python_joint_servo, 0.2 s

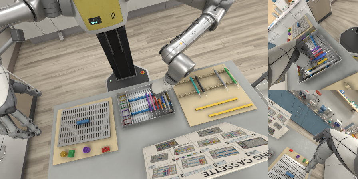R joints 92 64 -59 87 -103 84 -136, 681 -207 395, 0 0 -100, 100 0 0, 104, tips 9 -10 133, 25 112 135, 7 113 135, -11 113 131. L joints 57 63 -62 114 93 -61 -31, 565 198 62, -1 15 -99, -2 99 15, 0, tips 17 -40 134, 17 -62 135, 7 -48 68, -11 -46 60. Torso joints 752. Base. Camera 882 85 721, -50 -2 -87, 21 97 -15
right.servo_j([1.606, 1.119, -1.023, 1.527, -1.792, 1.474, -2.381])
right.gripper.move(0.104)
right.move_thumb(0.009, -0.010, 0.133)
right.move_index(0.025, 0.112, 0.135)
right.move_middle(0.007, 0.113, 0.135)
right.move_ring(-0.011, 0.113, 0.131)
left.servo_j([0.997, 1.092, -1.091, 1.995, 1.621, -1.070, -0.538])
left.gripper.move(0.000)
left.move_thumb(0.017, -0.040, 0.134)
left.move_index(0.017, -0.062, 0.135)
left.move_middle(0.007, -0.048, 0.068)
left.move_ring(-0.011, -0.046, 0.060)
torso.move(0.752)
base.move(0.000, 0.000, 0.000)

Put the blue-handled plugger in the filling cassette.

left.servo_j([1.040, 0.986, -1.126, 1.987, 1.527, -1.089, -0.418])
left.move_thumb(0.018, -0.049, 0.132)
left.move_index(0.018, -0.053, 0.132)
left.move_ring(-0.011, -0.045, 0.061)
